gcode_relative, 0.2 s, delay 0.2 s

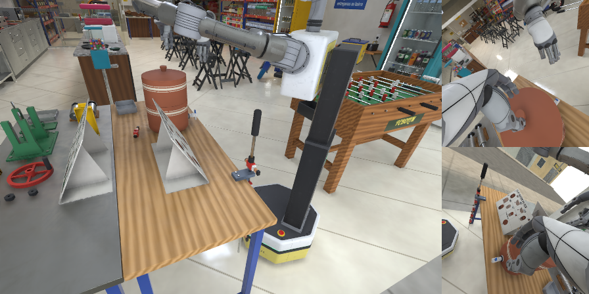R 645 18 1189, 0 0 -100, -27 96 0, 36, tips 14 25 134, 25 77 136, 6 77 136, -11 43 71. L 718 245 1277, -7 5 -100, -57 82 8, 56, tips 13 -15 134, 26 -87 136, 7 -87 135, -11 -43 71. Base. Camera -190 1180 1481, 43 -72 -54, -85 -53 4

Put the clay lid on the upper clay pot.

M2
